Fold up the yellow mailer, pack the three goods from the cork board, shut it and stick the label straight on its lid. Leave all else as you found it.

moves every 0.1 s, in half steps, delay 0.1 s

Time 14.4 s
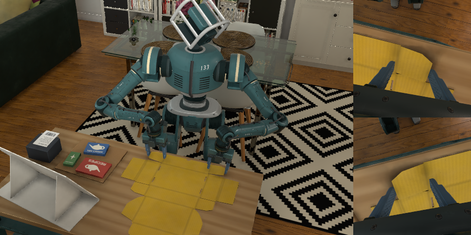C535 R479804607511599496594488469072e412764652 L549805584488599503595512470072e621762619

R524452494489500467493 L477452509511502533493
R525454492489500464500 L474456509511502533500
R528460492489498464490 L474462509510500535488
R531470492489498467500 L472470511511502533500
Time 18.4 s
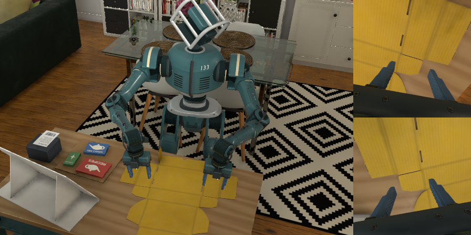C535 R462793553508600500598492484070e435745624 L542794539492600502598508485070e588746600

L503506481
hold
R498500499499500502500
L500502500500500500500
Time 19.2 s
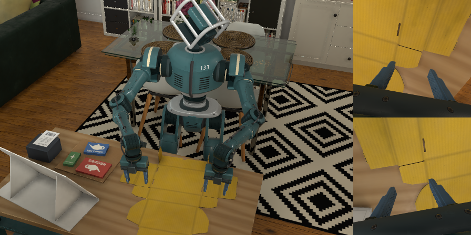C535 R461796551506600499598493483070e437746624 L542797537493600501598507484070e586747600

R500560503500504500500 L488558495500504500500
R503558503500504500500e505520507 L488558495500504500500
R505548504500504500500 L493548496
R506534500 L493534499
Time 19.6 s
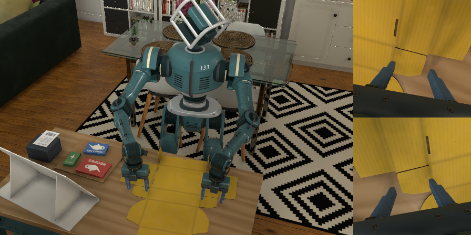C535 R462808551506600499598493480070e438750625 L540809536493600502598507481070e581750600

R510520498 L490518502
R515510497 L485506503
R520508496 L482506503
R525506495 L479504503
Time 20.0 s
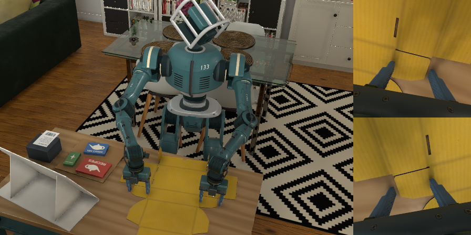C535 R463809551504600499598496480071e441751624 L538811536495600501598505481071e578751601

R522496495 L485494503
R515484497498498493500 L490480502500500506500
R515466497497498485500 L486464504501502514500
R517454499494500476500 L480454504505502522500
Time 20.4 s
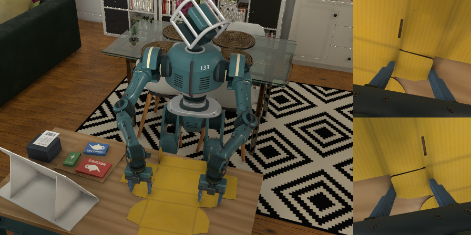C535 R464806551508600499598492480072e440750624 L537807536492600501598508481072e580750600

R522452495493500471500 L478452505507502529500e523488498
R525454495493498465493 L475452505507502535493
R528458495494498464500 L474456506506500536500
R531462495493500465490 L471460507506500536490
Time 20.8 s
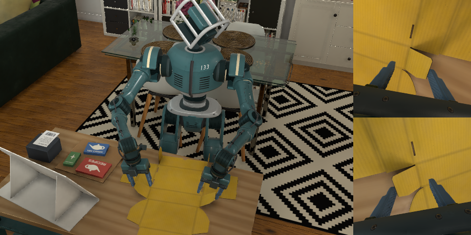C535 R467796550529596494594471481067e434749626 L534797537471595505594530482067e586748600

R534472495493500465500 L469470505507502532500
R536480491493500468494 L468478507507502529494
R539488491495498472500 L465484507506500526500
R542496491497498479495 L465492507505500522495
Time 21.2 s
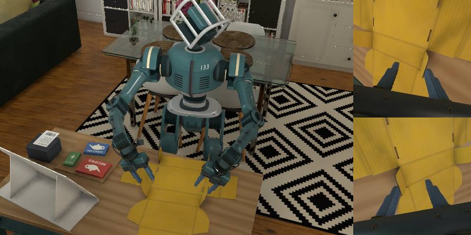C535 R473789549548587490585451483055e433751627 L527791538452587509585549483055e586750601

R543508492498500487500 L461502506502500513500
R542518491500500494495 L458512506502500504495
R536534491 L461526506
R532542493500500503496 L469536505500500497496
